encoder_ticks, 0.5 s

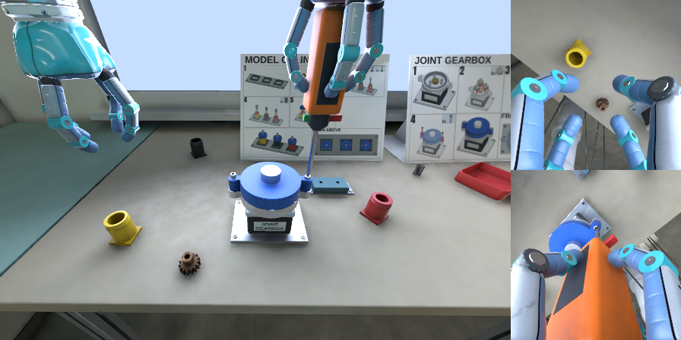R joints 84 38 -65 100 92 -96 -101, 425 -88 1111, 0 0 -100, -100 0 0, 35, tips 0 -24 122, 23 0 122, 0 24 122, -25 0 122. L joints 82 60 -80 112 -88 80 69, 417 216 1045, -1 0 -100, 100 1 -1, 46, tips 0 30 123, 30 0 123, 0 -30 124, -30 0 123. Torso joints 549. Base. Head 0 35. Camera 163 0 1161, 82 0 -58, 0 -100 0
3006,2477,1307,3188,3091,950,899,35,0,-24,122,23,0,122,0,24,122,-25,0,122,2975,2728,1135,3323,1048,2962,2832,46,0,30,123,30,0,123,0,-30,124,-30,0,123,549,0,0,2048,2049,2447

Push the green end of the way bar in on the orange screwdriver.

2998,2475,1300,3188,3085,955,898,20,0,2,108,-12,-3,99,0,-12,98,12,0,99,2976,2727,1135,3320,1049,2962,2831,46,0,30,123,30,0,123,0,-30,123,-31,0,123,549,0,0,2048,2051,2447
